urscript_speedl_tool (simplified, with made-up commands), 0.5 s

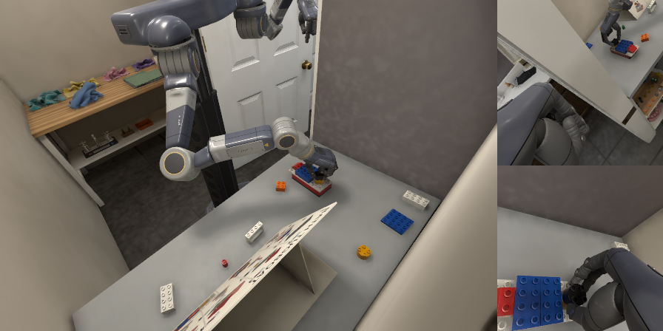R 164 579 557, 2 100 3, 99 -2 14, 23, tips 15 28 124, 25 66 125, 6 66 125, -10 43 56, -22 42 51. L 201 302 1047, 1 100 0, -33 1 95, 0, tips 21 -44 80, 17 -48 125, 6 -43 75, -10 -41 66, -23 -38 59. Base. Camera 651, -9 67 73, 99 13 0

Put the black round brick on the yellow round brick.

right: speedl(in_tool([0.000, 0.002, -0.012, 0.00, 0.00, 0.00]), a=5)
right: rq_move(176)
right: set_thumb([-0.008, -0.083, 0.034])
right: set_index([0.007, 0.047, 0.013])
right: set_middle([0.001, 0.044, 0.016])
right: set_ring([0.000, 0.000, 0.000])
right: set_little([0.000, 0.000, 0.000])
left: speedl(in_tool([-0.001, -0.002, 0.001, 0.00, 0.00, 0.00]), a=5)
left: rq_move(255)
left: set_thumb([0.000, 0.000, 0.000])
left: set_index([0.000, 0.000, 0.000])
left: set_middle([0.000, 0.000, 0.000])
left: set_ring([0.000, 0.000, 0.000])
left: set_little([0.000, 0.000, 0.000])
set_base([0.000, 0.000, 0.000])
